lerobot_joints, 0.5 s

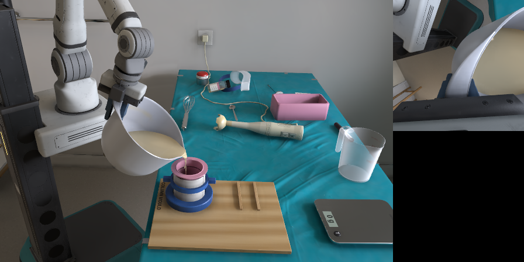R joints 90 13 119 -14 65 60, 15 -365 253, -22 27 -94, 58 -74 -35, 24. Torso joints 490. Base. Camera -373 -1160 701, 57 66 -49, 76 -65 2
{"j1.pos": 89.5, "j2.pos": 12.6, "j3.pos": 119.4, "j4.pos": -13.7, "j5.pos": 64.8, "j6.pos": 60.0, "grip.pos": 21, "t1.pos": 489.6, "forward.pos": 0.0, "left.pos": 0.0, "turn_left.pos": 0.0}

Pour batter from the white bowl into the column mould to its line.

{"j1.pos": 89.5, "j2.pos": 11.7, "j3.pos": 119.3, "j4.pos": -13.3, "j5.pos": 64.9, "j6.pos": 59.7, "grip.pos": 0, "t1.pos": 490.0, "forward.pos": 0.1, "left.pos": 0.0, "turn_left.pos": 0.0}
